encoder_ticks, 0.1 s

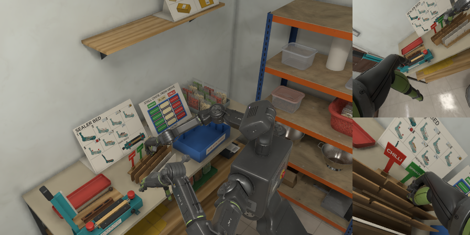R joints 92 5 -116 60 -121 47 -105, 674 -3 83, 13 0 -99, 99 4 13, 0, tips 15 41 124, 24 53 126, 5 53 124, -10 38 59, -21 39 56. L joints 50 113 -16 132 106 -74 33, 309 360 344, 0 0 -100, -100 0 0, 96, tips 15 12 123, 21 -106 124, 4 -106 125, -13 -107 122, -28 -104 102. Torso joints 403. Base. Camera -273 989 1361, 48 -64 -60, -81 -58 -4
3095,2103,729,2727,671,2583,858,0,15,41,124,24,53,126,5,53,124,-10,38,59,-21,39,56,2620,3336,1865,3546,3257,1206,2428,96,15,12,123,21,-106,124,4,-106,125,-13,-107,122,-28,-104,102,403,0,0,2048

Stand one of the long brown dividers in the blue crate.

3110,2109,735,2741,681,2593,852,0,20,77,103,18,33,116,4,37,114,-10,37,59,-20,39,56,2621,3337,1864,3546,3257,1206,2428,96,15,12,123,21,-106,124,4,-106,125,-13,-107,122,-28,-104,102,403,0,0,2048
